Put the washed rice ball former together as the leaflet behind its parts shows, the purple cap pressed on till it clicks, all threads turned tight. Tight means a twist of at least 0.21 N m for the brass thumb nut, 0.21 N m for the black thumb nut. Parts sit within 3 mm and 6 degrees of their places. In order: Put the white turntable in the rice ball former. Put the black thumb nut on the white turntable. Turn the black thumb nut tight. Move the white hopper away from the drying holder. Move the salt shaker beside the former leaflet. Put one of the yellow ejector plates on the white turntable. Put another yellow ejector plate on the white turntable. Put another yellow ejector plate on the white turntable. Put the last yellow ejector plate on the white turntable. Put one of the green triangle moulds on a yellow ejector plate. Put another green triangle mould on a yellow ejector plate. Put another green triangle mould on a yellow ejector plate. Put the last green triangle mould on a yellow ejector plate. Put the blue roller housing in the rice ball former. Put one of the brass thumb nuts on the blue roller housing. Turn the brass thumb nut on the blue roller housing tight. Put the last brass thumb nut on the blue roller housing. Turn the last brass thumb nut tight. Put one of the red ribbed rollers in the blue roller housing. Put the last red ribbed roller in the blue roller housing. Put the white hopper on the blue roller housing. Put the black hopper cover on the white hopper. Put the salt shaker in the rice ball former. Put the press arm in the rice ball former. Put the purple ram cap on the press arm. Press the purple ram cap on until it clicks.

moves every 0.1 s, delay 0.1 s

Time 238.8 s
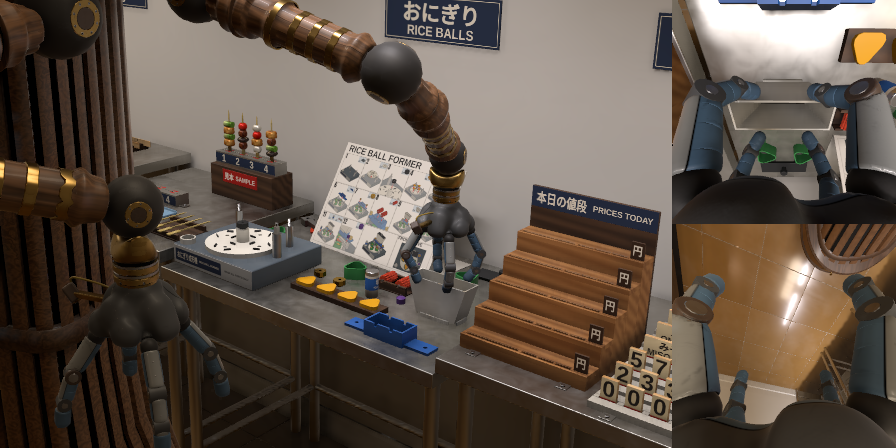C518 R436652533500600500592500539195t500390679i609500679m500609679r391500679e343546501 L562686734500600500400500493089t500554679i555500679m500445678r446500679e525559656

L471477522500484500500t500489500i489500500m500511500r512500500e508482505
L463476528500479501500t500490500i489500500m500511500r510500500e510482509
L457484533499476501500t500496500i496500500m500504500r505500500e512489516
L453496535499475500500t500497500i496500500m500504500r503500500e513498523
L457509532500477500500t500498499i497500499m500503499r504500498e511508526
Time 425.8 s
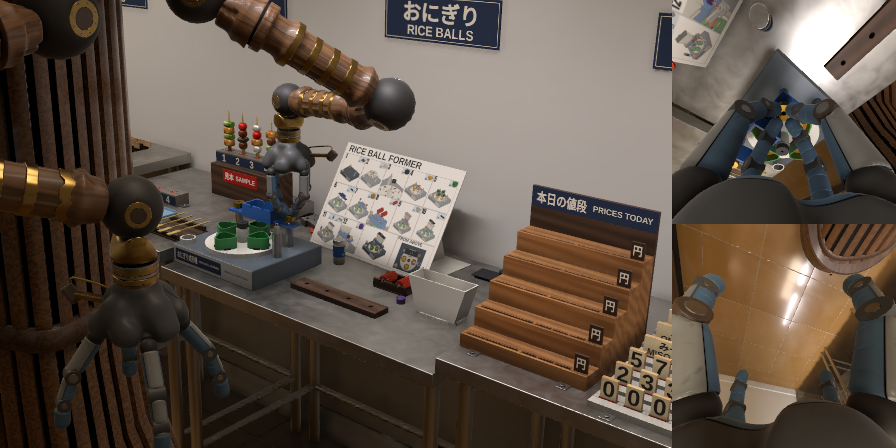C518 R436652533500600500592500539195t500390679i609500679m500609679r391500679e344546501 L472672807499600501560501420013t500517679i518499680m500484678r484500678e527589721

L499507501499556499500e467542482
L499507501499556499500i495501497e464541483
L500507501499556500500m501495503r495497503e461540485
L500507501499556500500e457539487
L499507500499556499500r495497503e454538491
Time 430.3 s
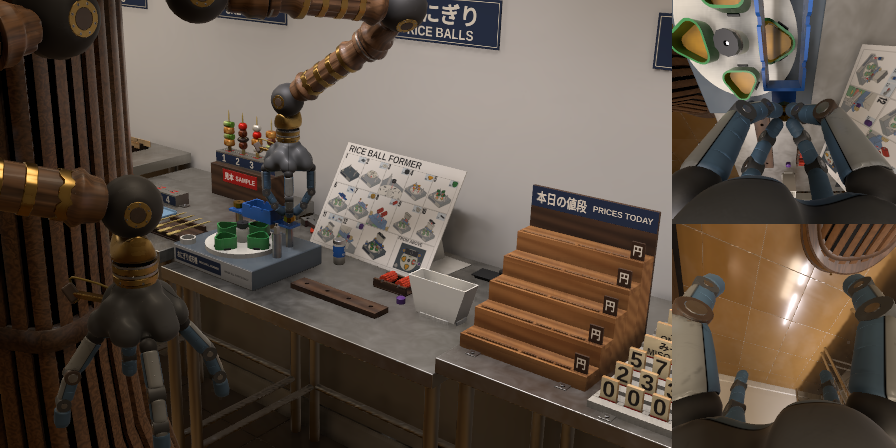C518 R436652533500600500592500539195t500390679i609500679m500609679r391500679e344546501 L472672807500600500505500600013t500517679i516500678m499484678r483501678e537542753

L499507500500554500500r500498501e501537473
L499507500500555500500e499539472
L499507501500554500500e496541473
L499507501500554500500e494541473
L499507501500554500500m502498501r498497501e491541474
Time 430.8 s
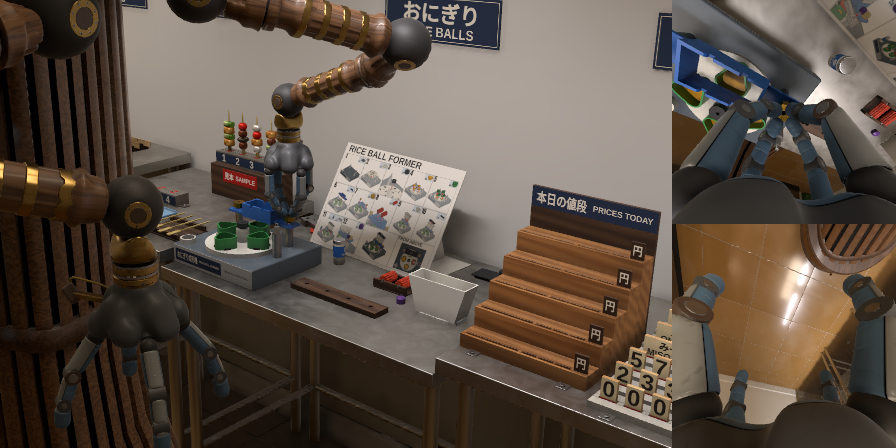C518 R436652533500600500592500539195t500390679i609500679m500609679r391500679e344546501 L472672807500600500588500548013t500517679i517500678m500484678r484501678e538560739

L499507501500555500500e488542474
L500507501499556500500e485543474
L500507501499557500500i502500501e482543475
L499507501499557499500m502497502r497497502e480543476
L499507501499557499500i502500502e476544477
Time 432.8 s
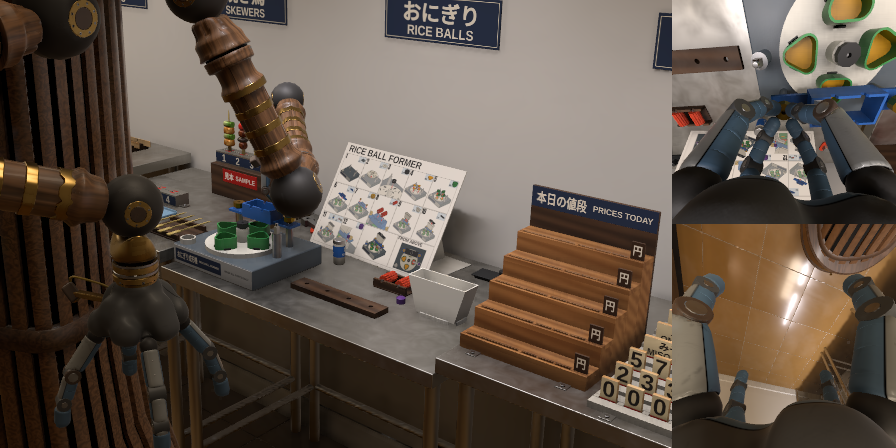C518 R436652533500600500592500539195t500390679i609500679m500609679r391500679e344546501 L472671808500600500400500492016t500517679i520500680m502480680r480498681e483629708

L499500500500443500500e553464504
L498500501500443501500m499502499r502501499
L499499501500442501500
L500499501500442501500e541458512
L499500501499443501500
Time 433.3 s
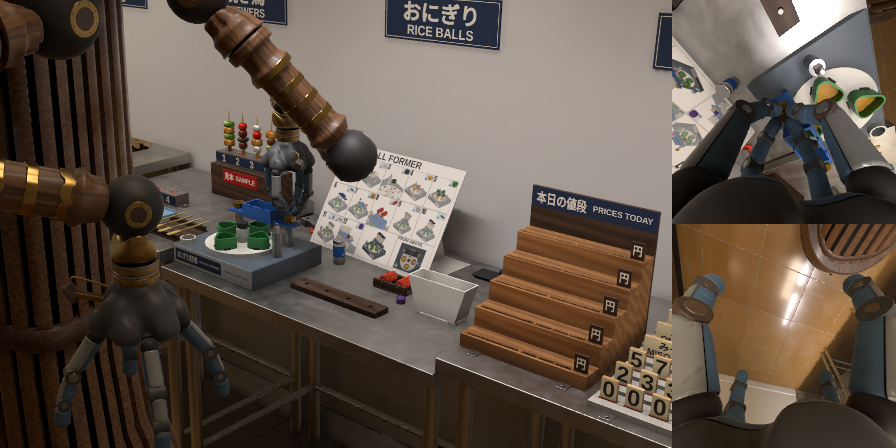C518 R436652533500600500592500539195t500390679i609500679m500609679r391500679e344546501 L472671807501600500463501407014t500517679i517500679m501483679r483500679e511609712

L500500501500444500500
L500500501500445501500e529459517
L499500500500445501500
L499500500500445500500
L499499501500446500500e519461520
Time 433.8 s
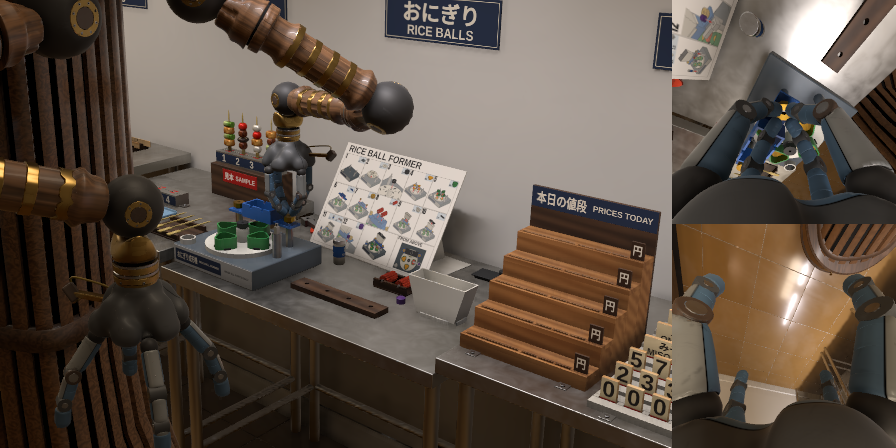C518 R436652533500600500592500539195t500390679i609500679m500609679r391500679e344546501 L472671807500600500566500425014t500517679i517500679m500483679r483500679e529586723

L499499501500448501500
L500500501500464501500
L500500501500486500500
hold
hold
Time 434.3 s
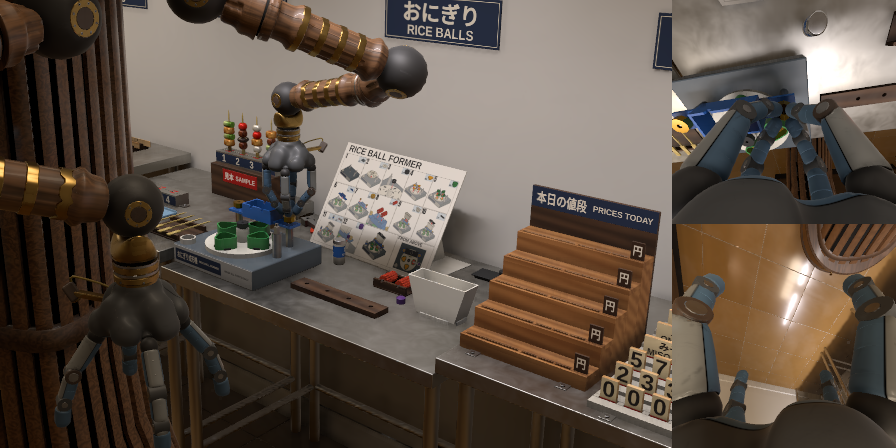C518 R436652533500600500592500539195t500390679i609500679m500609679r391500679e344546501 L472671808500600500599500490014t500517679i517500679m500483679r483500679e535571731

L499500500500478500500e505483509
L499500500500455500500
L499499501500448500500
L499500501499448500500e505464524
L500500501500447500500
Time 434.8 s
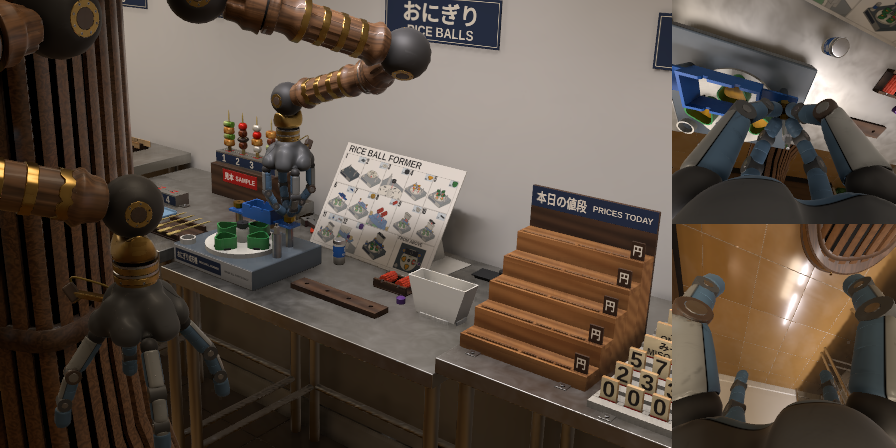C518 R436652533500600500592500539195t500390679i609500679m500609679r391500679e344546501 L472671807500600500591500542014t500517679i517500679m500483679r483500679e537561738

L499500501500447501500
L499499500500448500500e499466524
L499499500500448500500
L499500500499448500500
L500502500499448500500e492470526
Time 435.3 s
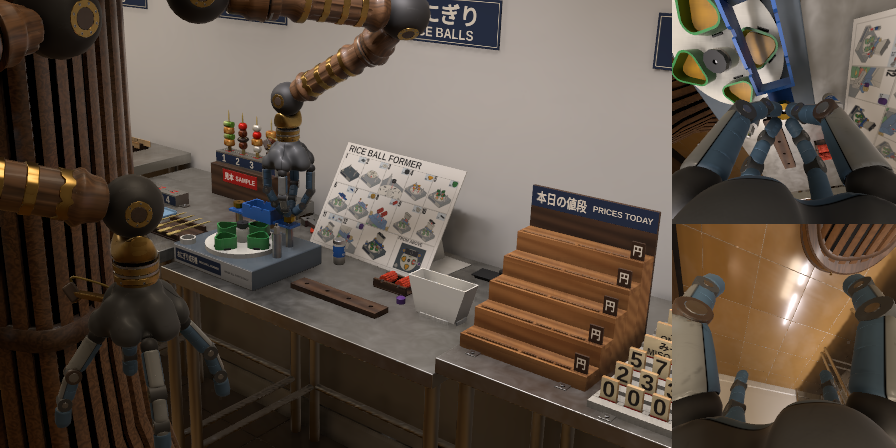C518 R436652533500600500592500539195t500390679i609500679m500609679r391500679e344546501 L472671807500600500511500599014t500517679i517500679m500483679r483500679e537542753

L500504500500455500500
L499505501500493500500
L500507500500533500500
L501507500500550500500e508534474
L501506500500554500500e506535473
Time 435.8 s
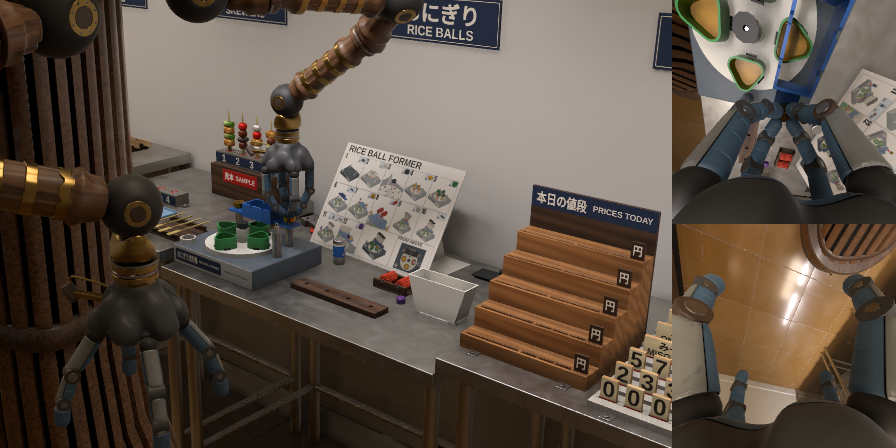C518 R435652533500600500592500539195t500390679i609500679m500609679r391500679e344546501 L472673808500600500477500597014t500517679i515500678m500483679r482500679e536538757

L501506500500555500500i503499502e504537472
L500507500499555500500i503498502r502499499e502538472
L500506500499554499500
L500506500499554499500i504498502
L500506500500554499500i504499503
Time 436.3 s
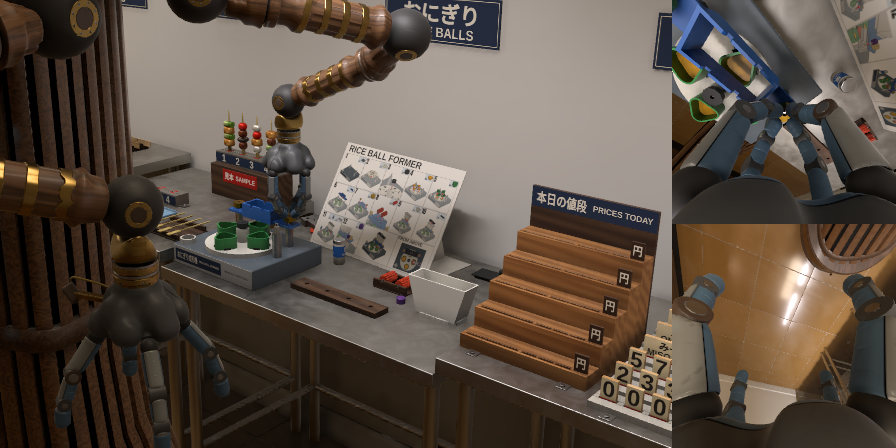C518 R436652533500600500592500539195t500390679i609500679m500609679r391500679e344546501 L472673808499600500570500571014t500517679i515500678m500483679r482501679e538556743

L500506499500554499500r503499499e492539474
L500506499499555500500i505499503e490538476
L499507500499556500500i505499503e487541476
L499507500499556500500r503499499e483543476
L499507500498556500500i505499504e480543477
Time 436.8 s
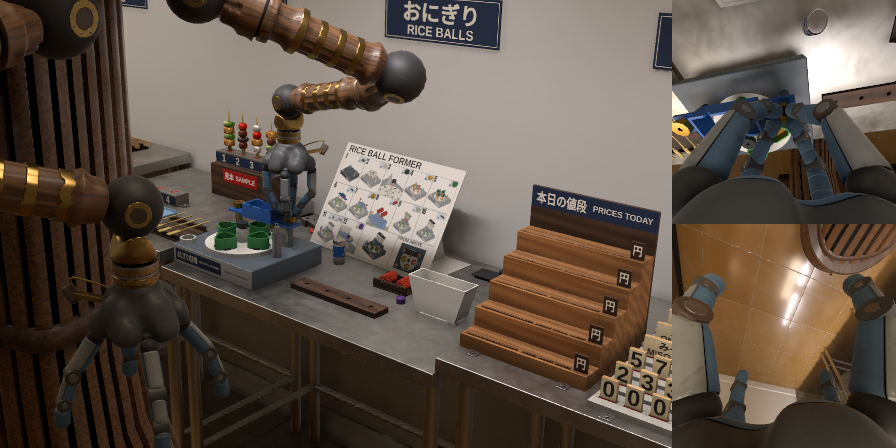C518 R436652533500600500592500539195t500390679i609500679m500609679r391500679e344546501 L472673808500600501597501476014t500517679i516500678m500483679r482500679e534576728

L499507500498557500500r503498499e476544478
L499507500499557500500i506500504e473543478
L499507500499557500500e470543480
L499507500499558501500i507500504e466544481
L499507501499559501500r504499498e461544482
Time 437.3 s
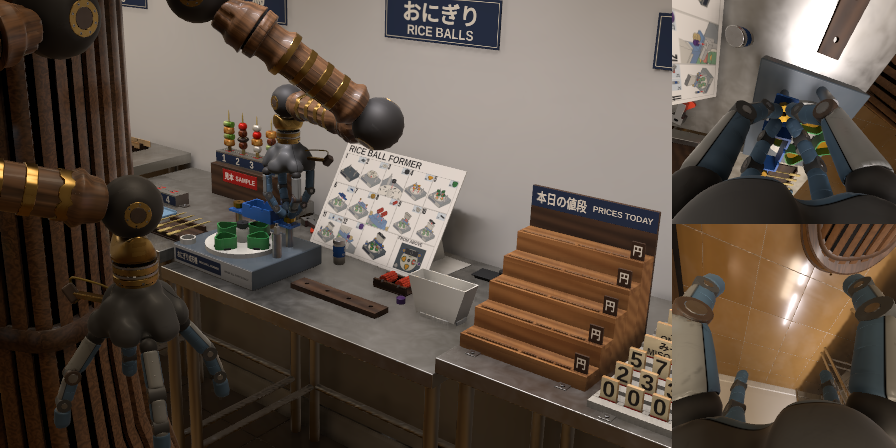C518 R436652533500600500592500539195t500390679i609500679m500609679r391500679e344546501 L472673807501600501526501403014t500517679i515499678m500482679r482500680e521598716

L499507501499559501500i508500504e457543484
L499507501499559501500e453541486
L499507501499560501500i509500505r504499497e449539489
L499507501500560500500e446537491
L500507501500560500500m499501500e443534494
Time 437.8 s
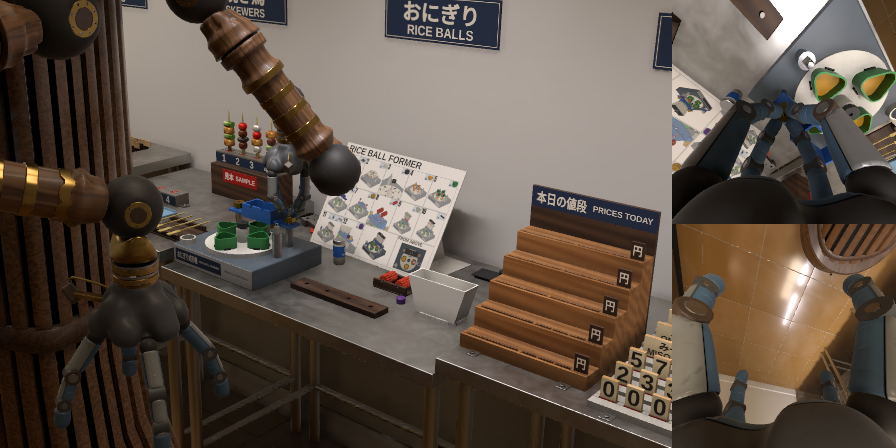C518 R436652533500600500592500539195t500390679i609500679m500609679r391500679e344546501 L472673807500600500425500434014t500517679i515500678m500482679r482500679e498620709

L500507501500559500500i510501505r505499497e442530498
L500503501500542500500e462518500
L500498501i511500506m500501500r506499497e492504500
L500496501500496500500e520490499
L500497500500482500500i504501502r501501500e532484498
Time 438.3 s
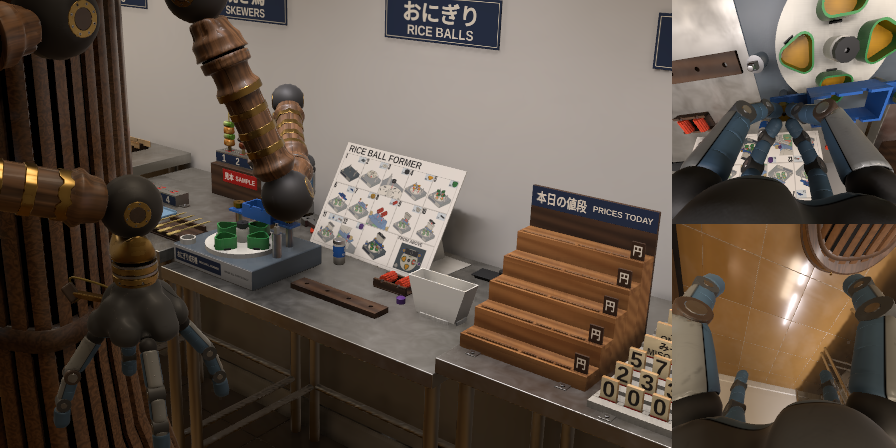C518 R436652533500600500592500539195t500390679i609500679m500609679r391500679e344546501 L472672807500600500400500509014t500517679i519500680m500483679r484499677e477632709

L501499500500475500500i495500497r497501502
L500500500500473500500i493500496
L499500501500466500500
L499500501500454500500i497500498e543471504
L499500501500445500500
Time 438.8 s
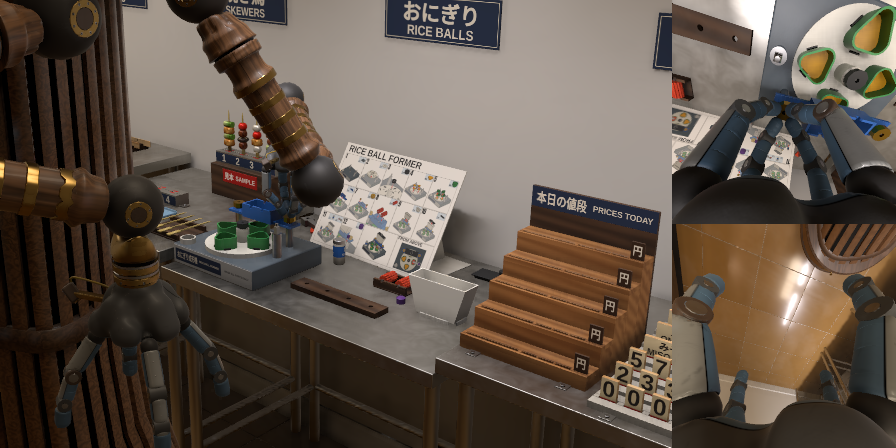C518 R436652533500600500592500539195t500390679i609500679m500609679r391500679e344546501 L472672807501600500408501460013t500517679i519500680m500483679r484500678e494623709

L501500501500442501500
L500500501500442501500e543459512
L499500501500443501500
L499500501500443501500
L499500501500444500500e531458518
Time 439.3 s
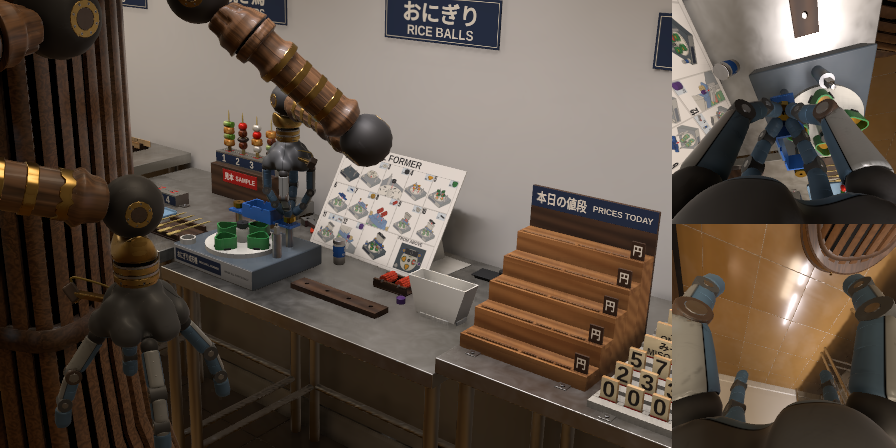C518 R436652533500600500592500539195t500390679i609500679m500609679r391500679e344546501 L472672807500600500494500400013t500517679i517500679m500483679r484500678e518602715

L500500501500456500500
L500500501500479501500
L499500500500495501500
hold
hold
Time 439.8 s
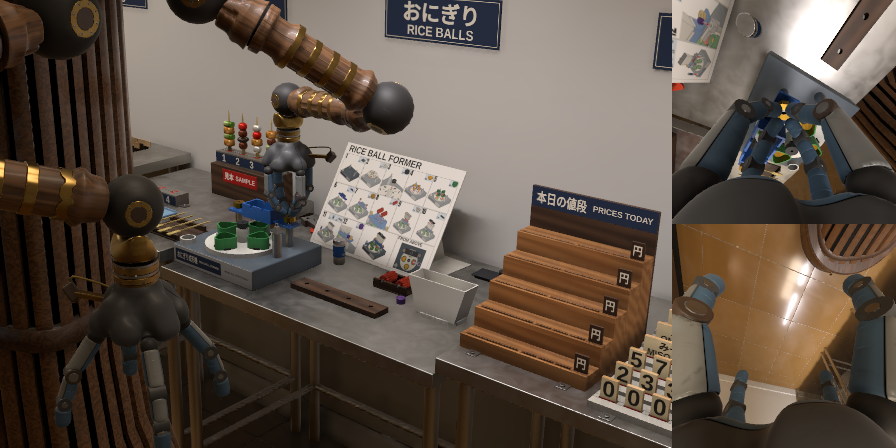C518 R436652533500600500592500539195t500390679i609500679m500609679r391500679e344546501 L472672807500600500554500416013t500517679i517500679m500483679r484500678e528588721

L499500501500477500500
L499500501500453500500
L500500501500446500500e518459523
L500500501500447500500
L499500501500448500500
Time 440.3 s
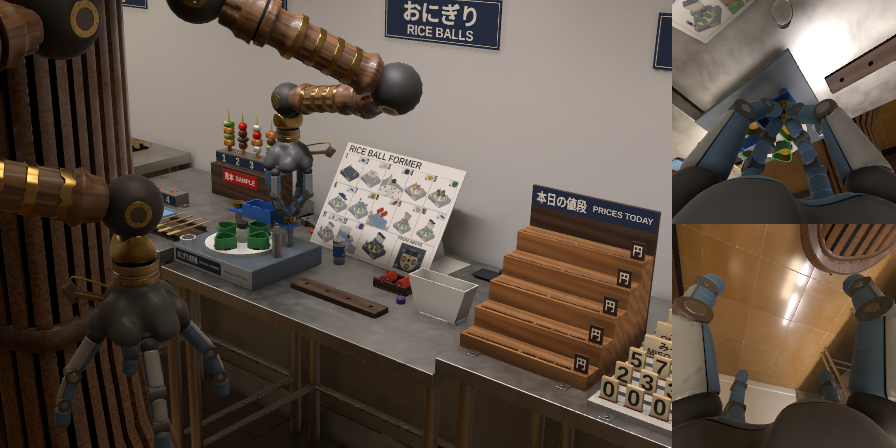C518 R436652533500600500592500539195t500390679i609500679m500609679r391500679e344546501 L472672807500600500591500458013t500517679i517500679m500483679r484500678e533577728

L499500500500448500500e509463523
L499499500500447500500
L499499500500447500500
L499500501500448500500
L500500500499448500500e500466525
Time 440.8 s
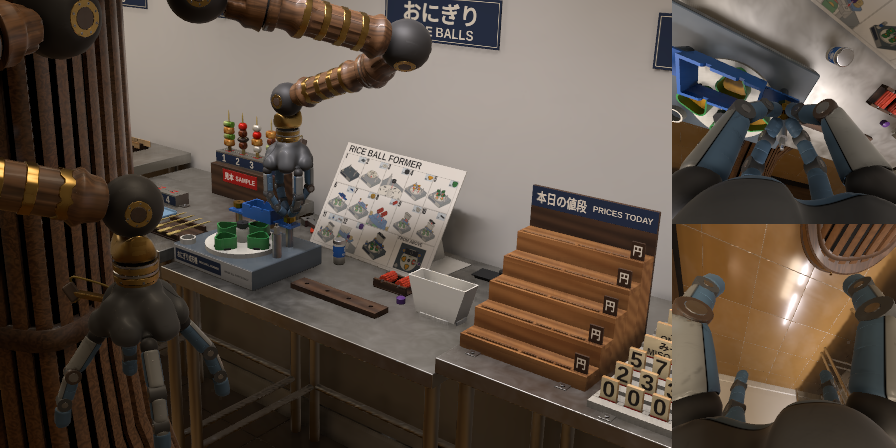C518 R436652533500600500592500539195t500390679i609500679m500609679r391500679e344546501 L472672807501600500583499556013t500517679i517500679m500483679r484500678e538557741

L500499500499448500500
L499499501500448501500
L499500500500448501500e495469523
L500501500500448500500
L499503501500449500500
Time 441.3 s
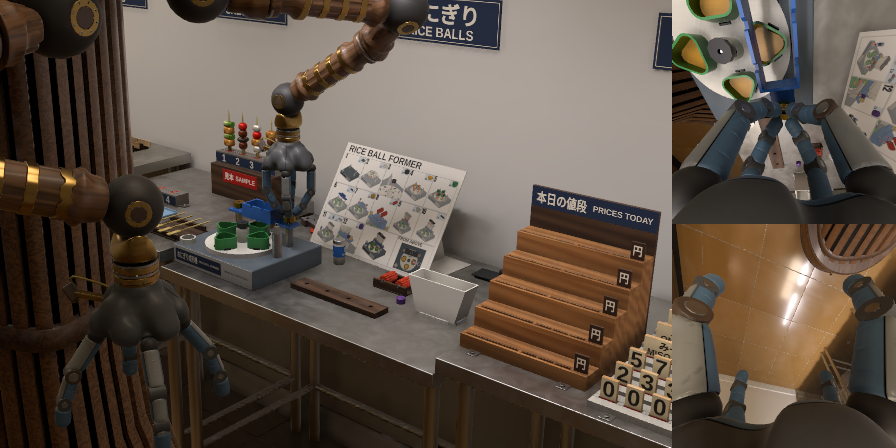C518 R436652533500600500592500539195t500390679i609500679m500609679r391500679e344546501 L472672807500600500497500600013t500517679i517500679m500483679r484500678e536539755

L499505501499480500500
L499506501500523500500m500499500e504517489
L499507500500547500500e508532476
L500508500500554500500i500500501e508536472
L500507500500555500500m501498501r499499501e506537471
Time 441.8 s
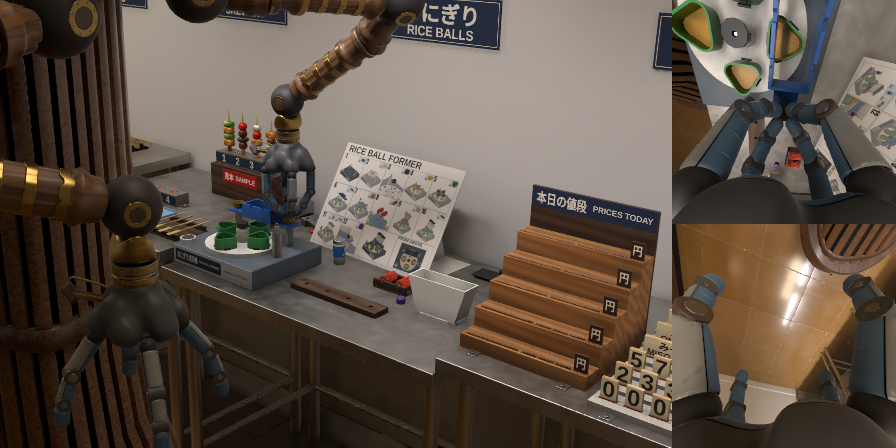C518 R436652533500600500592500539195t500390679i609500679m500609679r391500679e344546501 L472673807500600500490500600012t500517679i517500678m499484678r484501678e536539757

L499507500500554500500e504539470
L499507500500554500500m501498501e502539470
L500508500500554500500i501501501m501498501r499498501e499538472
L500508500500554500500
L500508500500554499500m501497501
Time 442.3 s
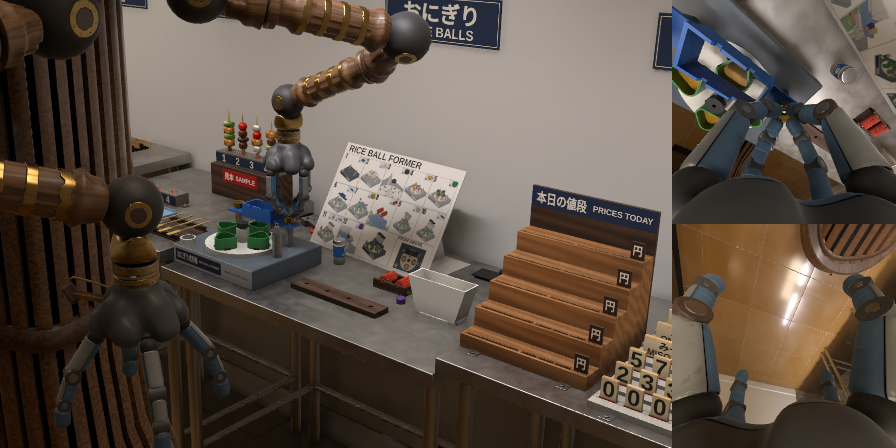C518 R436652533500600500592500539195t500390679i609500679m500609679r391500679e344546501 L472673807499600500580500560013t500517679i516499678m500484678r484501678e538557742

L499508500499554499500m501497502r498498502
L499508500499555500500e488541475
L500508500499556500500e486541475
L500508500499557500500i501501501r497497502e482543475
L499508500499557499500e478544476
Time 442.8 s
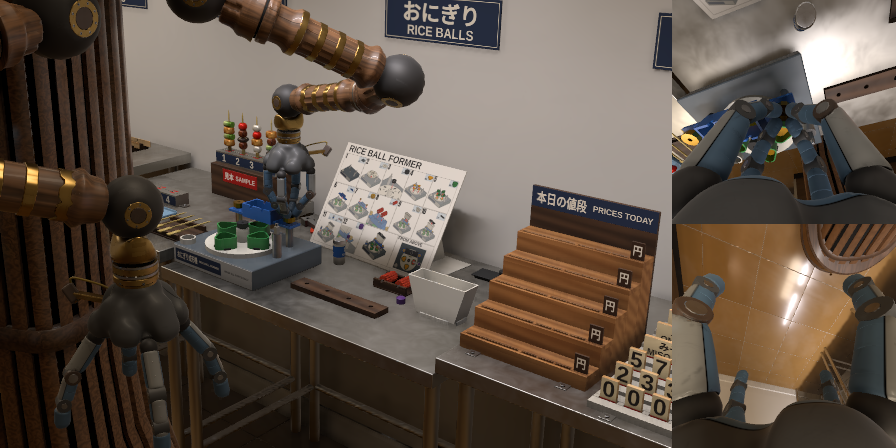C518 R436652533500600500592500539195t500390679i609500679m500609679r391500679e344546501 L472673807499600501593501463013t500517679i517499679m500484679r484501678e533578727

L499508500499557499500i501502502e475543478
L499508500499557500500e472543479
L500508501499557500500m500497502r496498502e468544480
L499508501499558500500e463544481
L499508501499559500500e459543483
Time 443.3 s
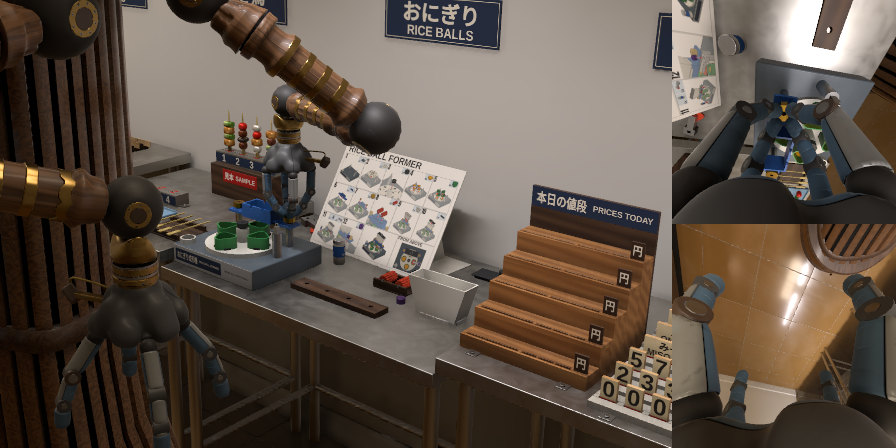C518 R436652533500600500592500539195t500390679i609500679m500609679r391500679e344546501 L472673807500600501511501401013t500517679i516499679m500483679r484500679e520600715

L499508501499560500500i503502501e455542485
L499508501499560500500e451541487
L499508501499560500500i504502501e448539490
L500508501499560500500e445536493
L500508500499559501500i504502502r496498502e442533496
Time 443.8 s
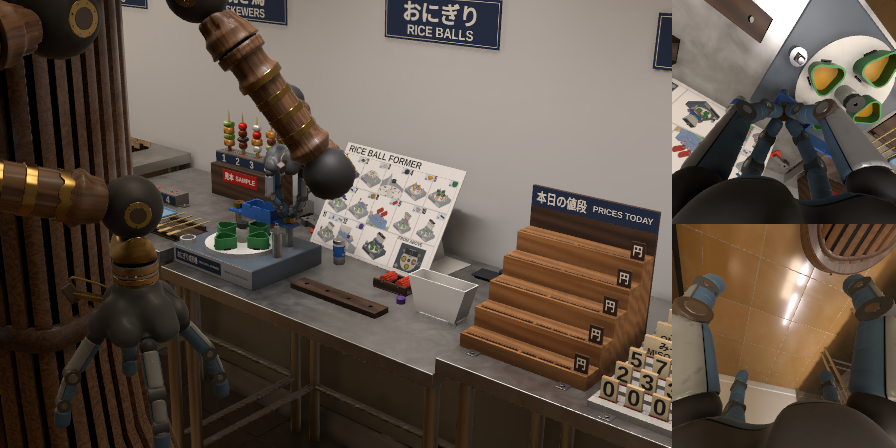C518 R436652533500600500592500539195t500390679i609500679m500609679r391500679e344546501 L472673807500600501415501447013t500517679i516500678m500484679r484500679e495622708

L499505500499548501500m500496502e454523499
L499500500499525500500e482508502
L500498501499502500500m501496502e513494501
L501498501499485500500i500499500e530485500
L501498500500476500500i498498499m500500499r502501499
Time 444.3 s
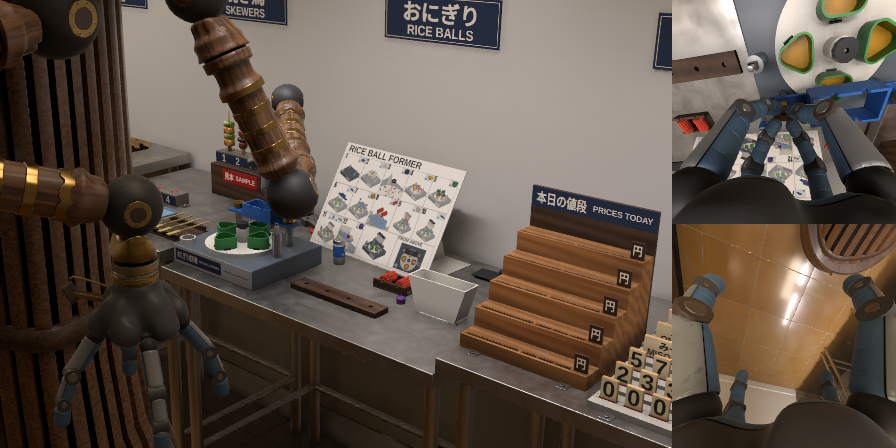C518 R436652533500600500592500539195t500390679i609500679m500609679r391500679e344546501 L472672807500600500400500506015t500517679i519502680m500481680r481498680e481630708

L499499500500474500500m500502499
L499500501500469500500m499503499e531482502
L499501501500457500500r502501499
L500500501500447500500
L500500501500443501500e547460510
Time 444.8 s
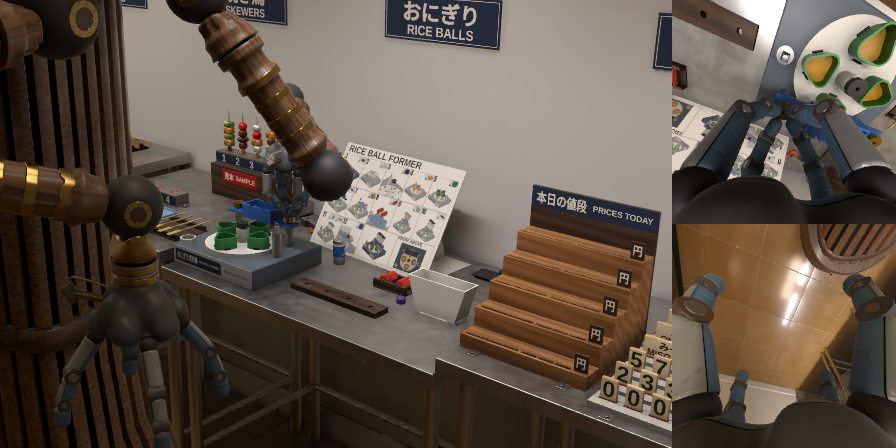C518 R436652533500600500592500539195t500390679i609500679m500609679r391500679e344546501 L472672807501600500415501448014t500517679i518500679m500482679r482499679e499620709

L499500501499450501500
L500500501500472500500
hold
hold
hold
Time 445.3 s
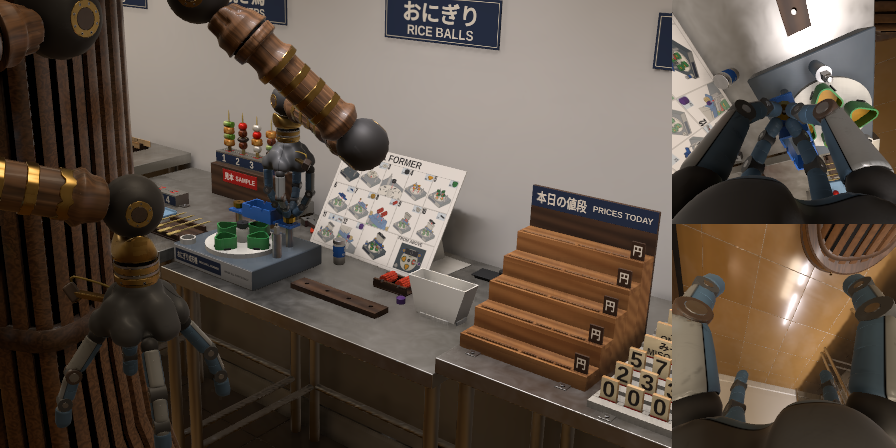C518 R436652533500600500592500539195t500390679i609500679m500609679r391500679e344546501 L472672807501600500468500405014t500517679i518500679m500483679r483500679e515606713

L500500500500475500500
L500500500500451500500e530463515
L500500501499444500500
L499501501499444500500
L499500501500445501500e524459520
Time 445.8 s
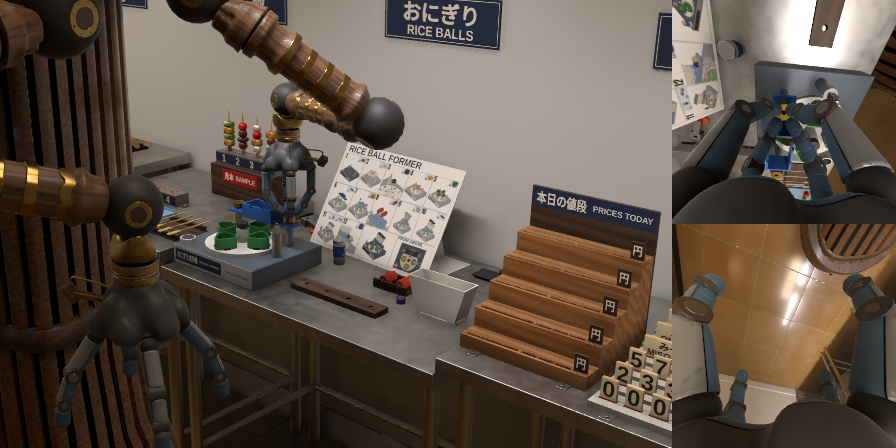C518 R436652533500600500592500539195t500390679i609500679m500609679r391500679e344546501 L472672807501600500526500403014t500517679i518500679m500483679r483500679e525593719

L499499501500445501500
L499499501500446501500
L499500500500447500500e514462521
L500500500500448500500
L499500500500448500500
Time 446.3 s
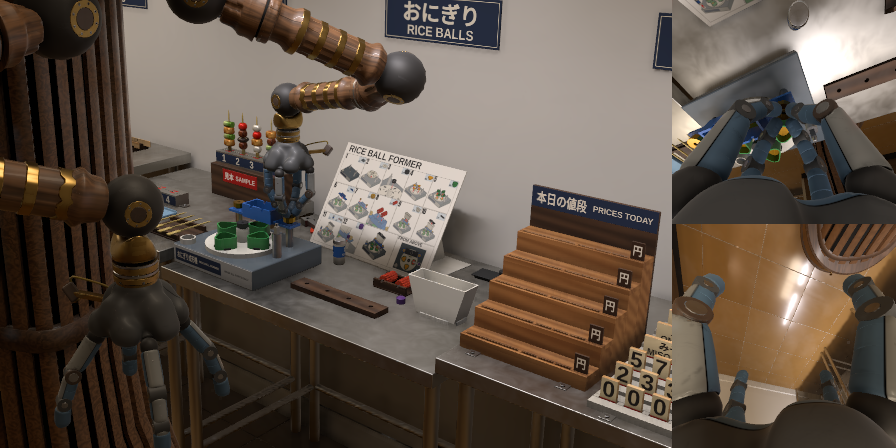C518 R436652533500600500592500539195t500390679i609500679m500609679r391500679e344546501 L472672807501600500597500475014t500517679i518500679m500483679r483500679e535572732

L499500501500448500500e506465523
L499499501500448501500
L500499501499448501500
L500500500499447500500e500466525
L499500500500447500500
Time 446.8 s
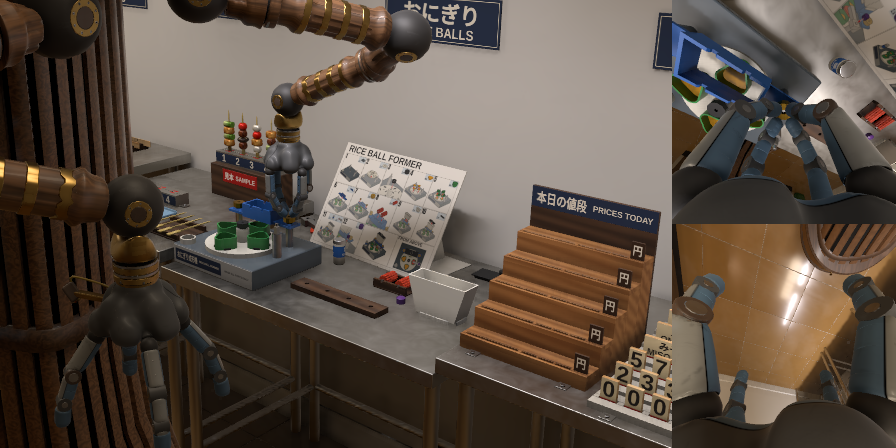C518 R436652533500600500592500539195t500390679i609500679m500609679r391500679e344546501 L472672807500600500572500569014t500517679i518500679m500483679r483500679e538553745

L499499500500448500500e496467525
L499499500500448500500
L499501501500448501500
L499503500500448501500e490475524
L500505500500476500500
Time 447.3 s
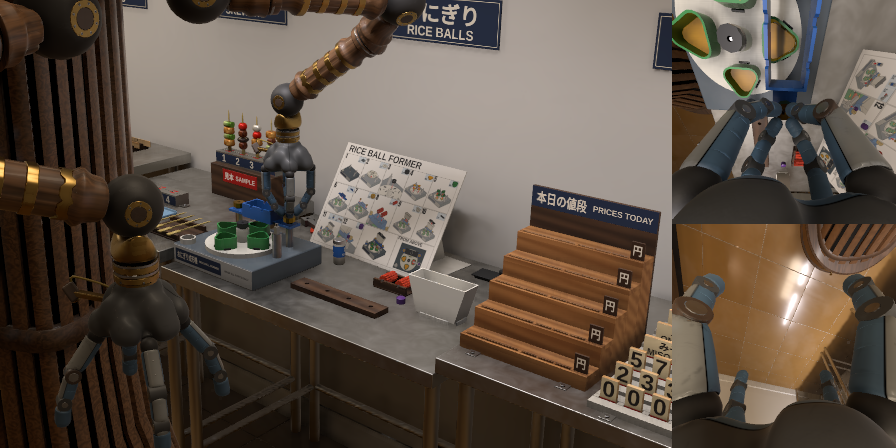C518 R436652533500600500592500539195t500390679i609500679m500609679r391500679e344546501 L472672807500600500479500598014t500517679i518500679m500483679r483500679e535535759

L499506501500520500500
L499506500500547500500m501500500e509532475
L499506500500555500500e508537472
L499506501500556500500e507538470
L499506501500555500500i499501500m503499500e505536471
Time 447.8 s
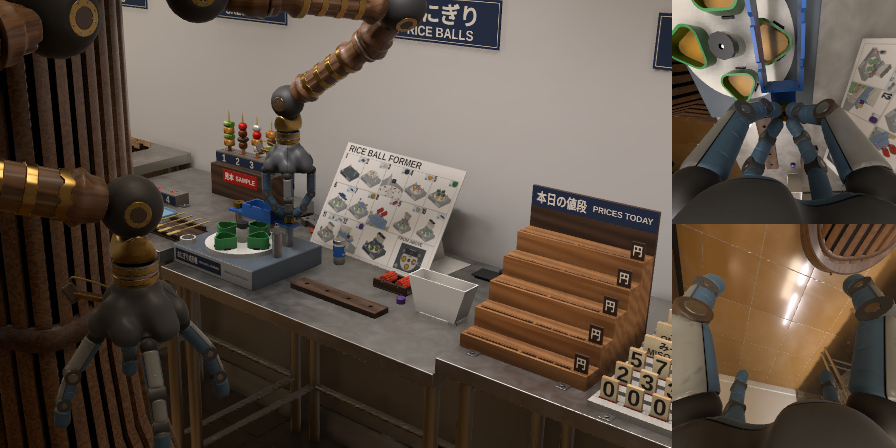C518 R436652533500600500592500539195t500390679i609500679m500609679r391500679e344546501 L472673807500600500511500599013t500517679i517499679m498484679r483501679e536542755

L499506501500555500500e502538471
L499506501500556500500i499502500e500540470
L500506500500556500500t500501500m502499500r501498500e497540471
L500506500500555500500e494540472
L500506500500555500500i499503500m500499500e491540473
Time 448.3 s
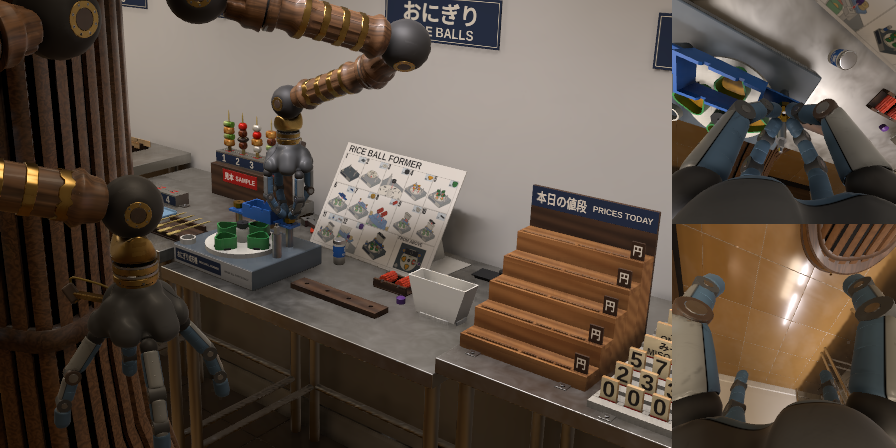C518 R436652533500600500592500539195t500390679i609500679m500609679r391500679e344546501 L472673807500600500591500540014t500517679i517499679m501483679r483501679e537561739

L500506500499555500500m499500500
L500506501499555500500
L499506500499556499500t500500501
L500506500499556499500e480542477
L500506500499556500500i499504500e477541478
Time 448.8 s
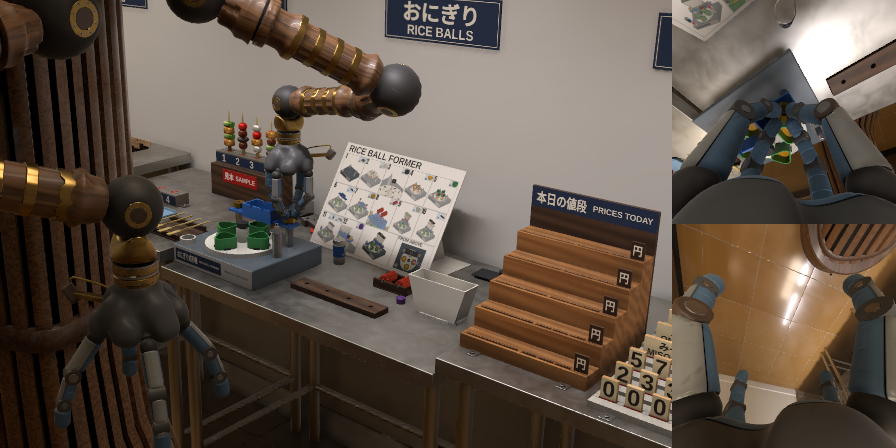C518 R436652533500600500592500539195t500390679i609500679m500609679r391500679e344546501 L472673807500600500581501441015t500517679i517499679m501483679r483500679e531582725

L500506500499557500500e473542478
L499506500499558499500e468543479
L499506500499558499500i499505500e464543481
L500506500499558500500t500501500e461542482
L500506500499558500500m499501500e457541484
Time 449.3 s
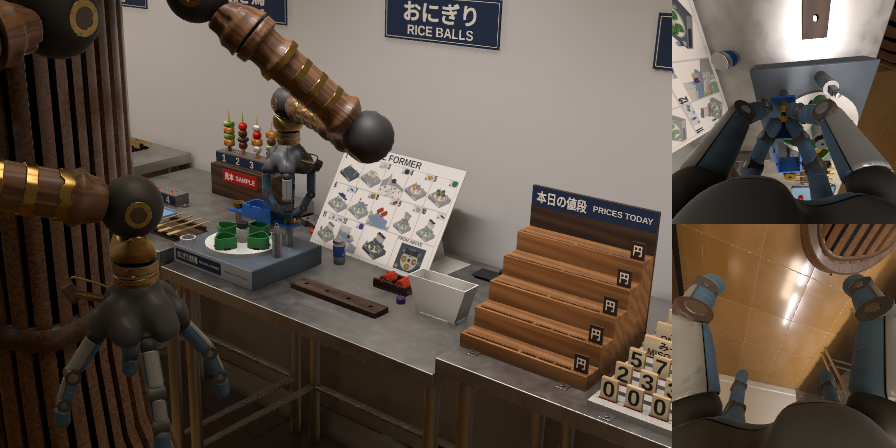C518 R436652533500600500592500539195t500390679i609500679m500609679r391500679e344546501 L472673807500600501487501401014t500517679i517499679m501482679r483500679e516604714

L500506500499558500500i499506500e454540487
L500506501499556500500e454536491
L499501500499537500500e473520496
L499496500499514499500e496502500
L500496501i500501500e505496501
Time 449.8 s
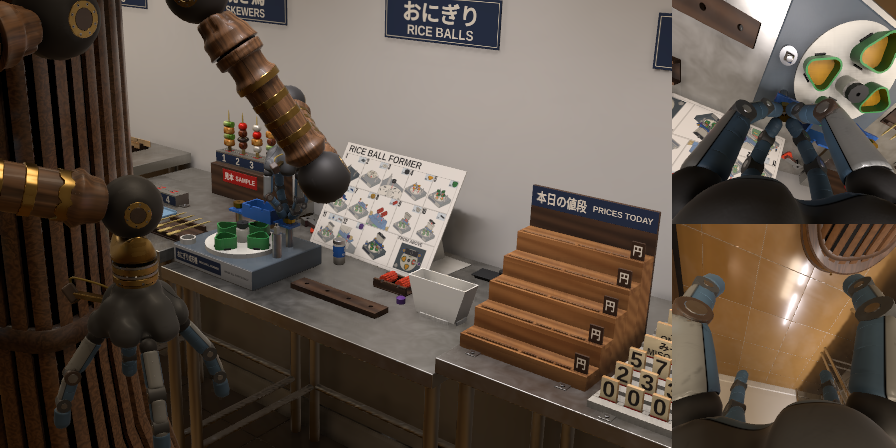C518 R436652533500600500592500539195t500390679i609500679m500609679r391500679e344546501 L472673807499600500411500454015t500517679i516503679m500482679r483499679e495622708

Li501497500r501500499
L500499500i501496500r500501500
hold
Li500498500
hold
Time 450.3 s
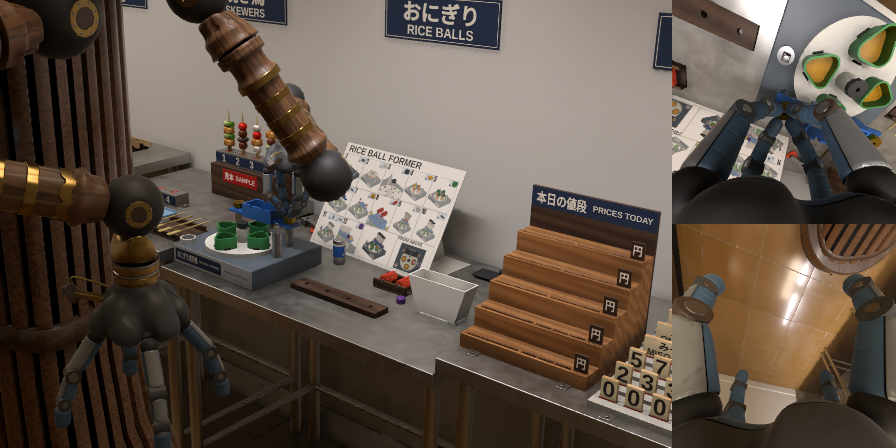C518 R436652533500600500592500539195t500390679i609500679m500609679r391500679e344546501 L472672807500600500410500456014t500517679i517501679m500483679r483500679e496621709

L499501501500498500500
L499501502500480500500
L499500502500459500500
L500500502500450501500e542466509
L500500501500448501500
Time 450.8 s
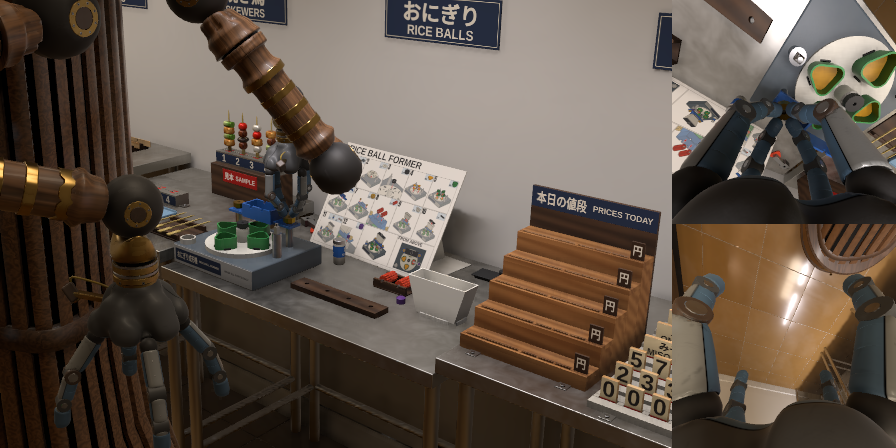C518 R436652533500600500592500539195t500390679i609500679m500609679r391500679e344546501 L472672808501600500429500430014t500517679i517500679m500483679r483500679e504616710

L499500501500448500500
L498500501500448500500e533462514
L499500501500448501500
L500499501500449501500
L499500500500449501500e524462517
